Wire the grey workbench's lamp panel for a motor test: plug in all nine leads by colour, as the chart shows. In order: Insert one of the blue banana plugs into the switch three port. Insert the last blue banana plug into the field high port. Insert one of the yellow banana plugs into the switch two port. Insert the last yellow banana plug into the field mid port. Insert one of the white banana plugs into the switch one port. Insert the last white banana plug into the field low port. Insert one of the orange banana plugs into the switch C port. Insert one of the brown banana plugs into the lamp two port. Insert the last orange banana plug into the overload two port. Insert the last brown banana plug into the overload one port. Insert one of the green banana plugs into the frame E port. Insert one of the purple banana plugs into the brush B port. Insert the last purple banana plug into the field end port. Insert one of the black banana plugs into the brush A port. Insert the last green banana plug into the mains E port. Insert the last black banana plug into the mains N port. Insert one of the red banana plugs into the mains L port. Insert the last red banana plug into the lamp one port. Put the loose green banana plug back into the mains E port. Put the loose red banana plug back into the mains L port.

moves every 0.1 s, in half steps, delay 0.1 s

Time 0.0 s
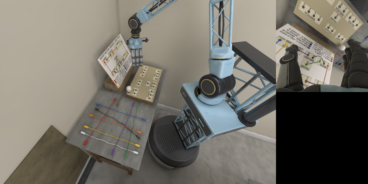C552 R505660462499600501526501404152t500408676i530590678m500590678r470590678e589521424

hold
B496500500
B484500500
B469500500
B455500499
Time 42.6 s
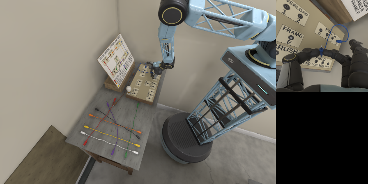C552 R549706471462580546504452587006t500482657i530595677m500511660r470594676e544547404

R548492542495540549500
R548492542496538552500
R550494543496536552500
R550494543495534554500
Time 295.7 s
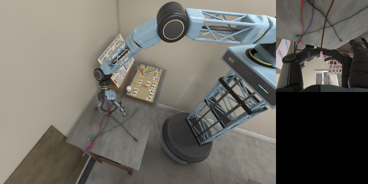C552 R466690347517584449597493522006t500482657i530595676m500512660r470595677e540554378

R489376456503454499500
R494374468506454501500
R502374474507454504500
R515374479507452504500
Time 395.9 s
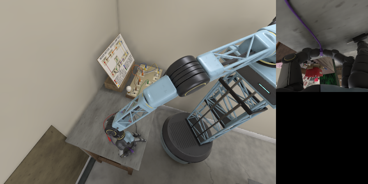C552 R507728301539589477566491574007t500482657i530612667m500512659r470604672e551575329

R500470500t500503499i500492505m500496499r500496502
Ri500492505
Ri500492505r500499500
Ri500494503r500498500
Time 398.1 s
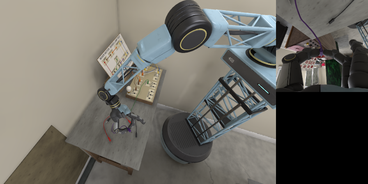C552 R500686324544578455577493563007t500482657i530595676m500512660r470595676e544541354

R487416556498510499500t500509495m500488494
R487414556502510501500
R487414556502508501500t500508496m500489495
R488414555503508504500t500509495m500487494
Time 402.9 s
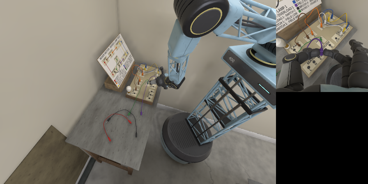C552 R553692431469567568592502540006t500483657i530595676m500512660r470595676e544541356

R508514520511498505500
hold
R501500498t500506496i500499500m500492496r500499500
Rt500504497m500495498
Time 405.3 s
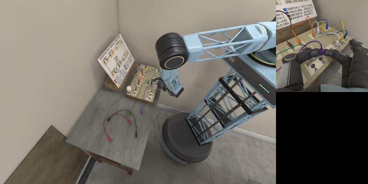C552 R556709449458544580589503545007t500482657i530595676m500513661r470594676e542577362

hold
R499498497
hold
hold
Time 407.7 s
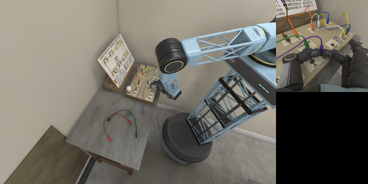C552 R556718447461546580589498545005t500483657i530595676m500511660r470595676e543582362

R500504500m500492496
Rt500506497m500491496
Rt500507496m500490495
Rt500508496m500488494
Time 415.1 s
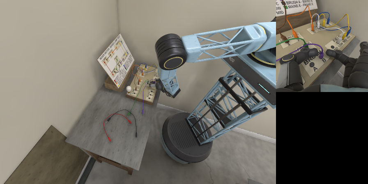C552 R555716449462548579589494546026t500475658i530622659m500524660r470624658e542579364

R500498500t500501499i500503498m500498500
R500496500t500501500i500501499
R500494500
R502492496
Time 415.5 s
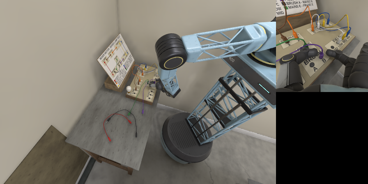C552 R555716449462548579589494546023t500476658i530623658m500522660r470625657e542578364

R505488489i500502498
R511482479
R515476470i500504496
R519468458e500472478
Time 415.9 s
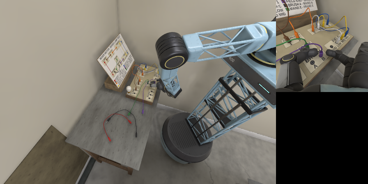C552 R557712446462549579589494546023t500476658i530622659m500522660r470625657e542575360

R519462449498502499500
R515462443493504496500
R506468440486506493500i500503497
R491480437476510490500
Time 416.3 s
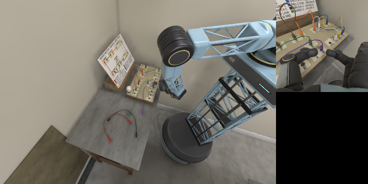C552 R561705434465553577590494544023t500476658i530622660m500522660r470625657e542564356

R475496438467516486500i500503497
R462510438457520483500i500505496e501384568
R455516439451520482500
R452518440448520483500i500503497
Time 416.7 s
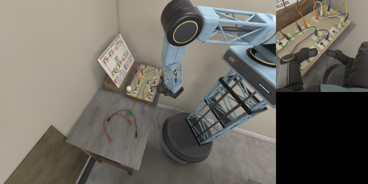C552 R555706421481575564594494534023t500476658i530624657m500522660r470625657e542542366

R453518438448520483500
R452518435447520485500
R453518438446520486500
R456516446449520490500
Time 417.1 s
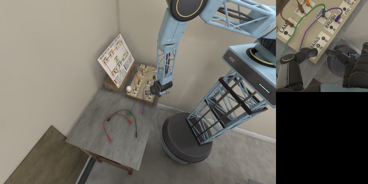C552 R547710407498593536597493523023t500476658i530625657m500522660r470625657e544530376

R460516451453518492500
R462514452457516496500
R462514452459514497500
R463514454459514497500
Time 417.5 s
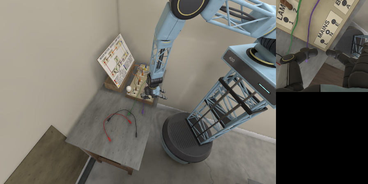C552 R540713396505600508599494513023t500476658i530625657m500522660r470625657e544531371

R459516448453516496500
R458520445450520497500
R456522446449520499500
R460522451453518501500
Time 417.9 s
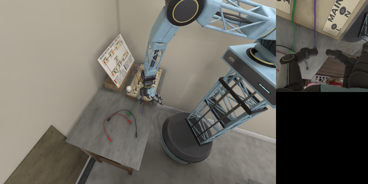C552 R532717384508597475600492502023t500476658i530625657m500522660r470625657e542538378

R467522459461514503500
R478522473471510503500
R488518485483506503500
R496514494
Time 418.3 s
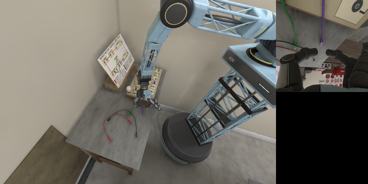C552 R527720377505590456600492496023t500476658i530625657m500522660r470625657e541545390

R496506498497502501500
hold
hold
hold
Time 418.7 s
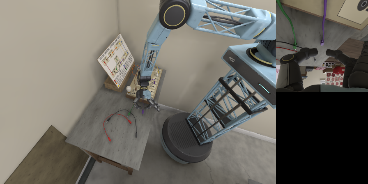C552 R527721376504589455600493495023t500476658i530625657m500522660r470625657e541546391

hold
R503508499512496499500
R504516500523492498500e495498444
R506524496537488498500e495494408
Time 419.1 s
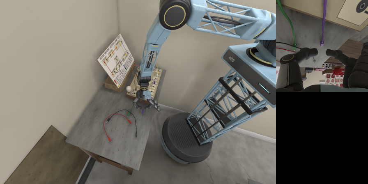C552 R527723377506592461600492497023t500476658i530625657m500522660r470625657e541546386

R505528498546486498500e497502391
R504530497541488498500e500510394
R503528499527492500500e501520413
R502522501515496501500e501520445
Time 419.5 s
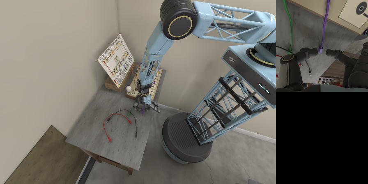C552 R529729377508599485600492503023t500476658i530625657m500522660r470625657e541548367

R499516502
hold
R500504500
hold
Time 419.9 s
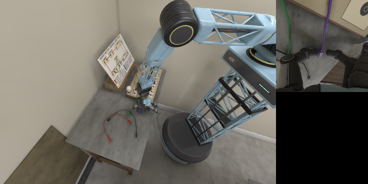C552 R528731377508599489600493504023t500476658i530625657m500522660r470625657e541550364

hold
hold
R500500500496510500500t500503500m500497500
R501500498494518499500t500505500m500495500
R500500500496514500500
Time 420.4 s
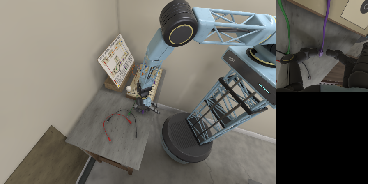C552 R529731377507599486600492498019t500478658i530625657m500520660r470625657e541550367

Rt500504500m500495500
Rt500503500m500495500
Rt500503500m500495500
Rt500504500m500495500
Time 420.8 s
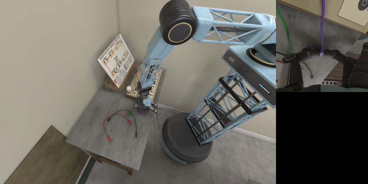C552 R528731377507599485600493496010t500481658i530625657m500514660r470625657e541550368

Rt500501498i500499501m500498498r500499500
Rt500504497i500494505m500493496r500496503
Rt500506495i500493506m500488493r500493506
Rt500507496i500492506r500492506
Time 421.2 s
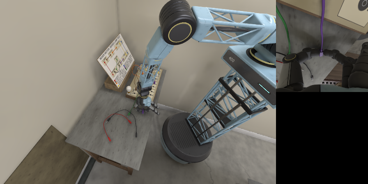C552 R528731377507599485600493496007t500482658i530620660m500513659r470621660e541550368

R500498500t500508496i500492506m500488494r500492506
R500494500t500509496i500492506r500492506
R500486500i500492505r500492505
R500474500i500492505r500492505
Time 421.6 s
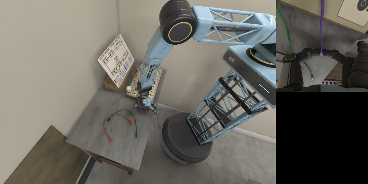C552 R528730377507599485600493496006t500482658i530611667m500512659r470611667e541549368

R500460500i500492505r500492505
R499454502i500492505r500492505
R502458501i500492505r500492505
R500472500i500492504r500492504
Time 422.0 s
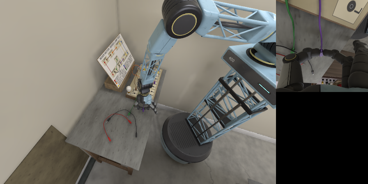C552 R528722377506599485600493496006t500482658i530602673m500512659r470602673e542541367

hold
hold
Rt500508495i500497501r500497501
hold
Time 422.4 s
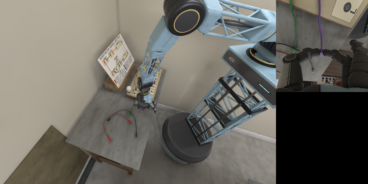C552 R528720377507599485600493496006t500482658i530595676m500512659r470595676e542540366

R500500500
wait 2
R505494507503500499500
R512486517507500499500
R520474530515500501500
R529464544522498500500
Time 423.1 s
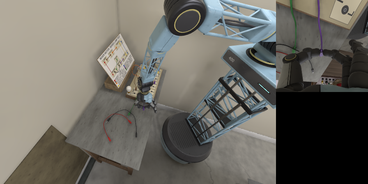C552 R530719379507599488600493495006t500482658i530594676m500512659r470594676e543537364

R538454557528498498500
R544448565532498498500
R545446570534498499500
R547444571535496497500
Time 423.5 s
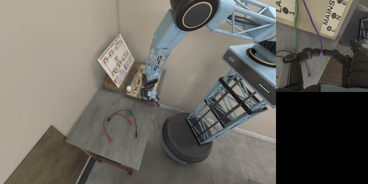C552 R537709392506600508600494496006t500482658i530594676m500512659r470594676e547529355

R547444571535496497500
R546444568537498498500
R547446571536498500500
R547446571536498500500
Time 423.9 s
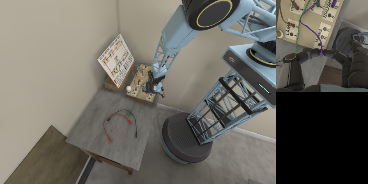C552 R546698407506595531600495497006t500482658i530594676m500512659r470594676e551525343

R546448573537498498500
R546452573537498498500
R541464574537498498500
R538480584536500500500e508576430
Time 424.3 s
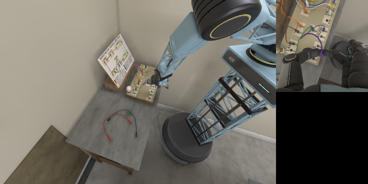C552 R554687422504585552600497497006t500482658i530594676m500512659r470594676e555528331

R528502590536498500500e501606440
R524516590537498498500e497624453
R519532590537498498500m500489495e489632481
R515540590536498500500e481618515
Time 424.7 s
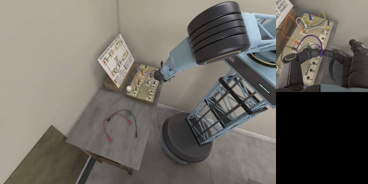C552 R559688441504571571600497497006t500482658i530594676m500512659r470594676e553549324

R517548587534498499500
R513552581533500501500e490624524
R510556564529498501500e496618525
R509556549522498500500e500602527
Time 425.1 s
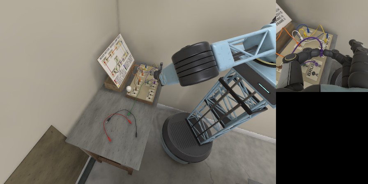C552 R561697458503553585600499498006t500482658i530594676m500512659r470594676e550572329

R506552532513498500500
R504542515506500501500
R500528504
R501518503502500501500
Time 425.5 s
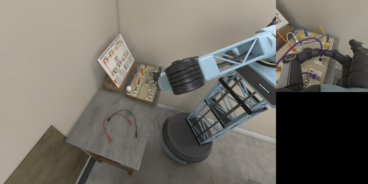C552 R562706464502545589600499498006t500482658i530594676m500512659r470594676e551584333

R500510500
hold
hold
hold
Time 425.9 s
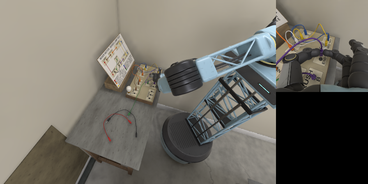C552 R561708464502545589600499498006t500482658i530594676m500512659r470594676e551585333

hold
hold
hold
R500508500m500487494
R498518499
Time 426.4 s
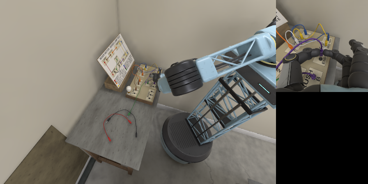C552 R561709464502545589600499498006t500482658i530594676m500512659r470594676e551586333

R498522499501500498500
R497520501
R499516502
R501514503
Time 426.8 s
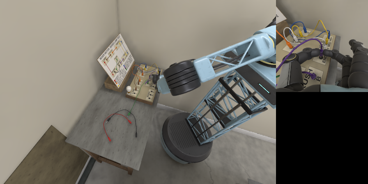C552 R561713464502544590600499498006t500482658i530594676m500512659r470594676e551588335

R501512503
R500510500
hold
hold
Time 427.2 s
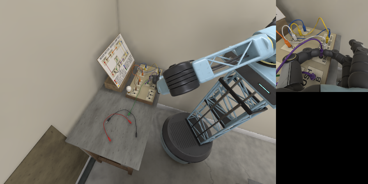C552 R561715464502544590600499498006t500482658i530594676m500512659r470594676e551590336

hold
hold
hold
R500506500
R498510499
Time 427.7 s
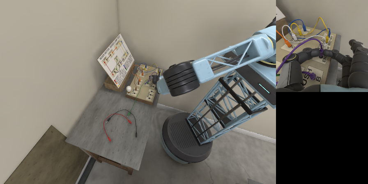C552 R561715464502544590600499498006t500482658i530594676m500512659r470594676e551590336

R499512497
R501512498
R500510500
R500506500
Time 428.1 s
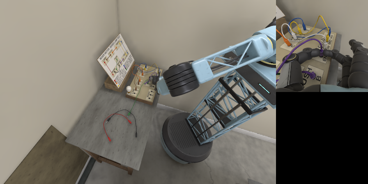C552 R561716464502544590600499498006t500482658i530594676m500512659r470594676e551591337

hold
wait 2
R500500500t500508496i500503499m500489494r500503499
R500496500t500504498i500514493m500495498r500514493
R501488503497500496500t500499499i500519489m500503500r500519489
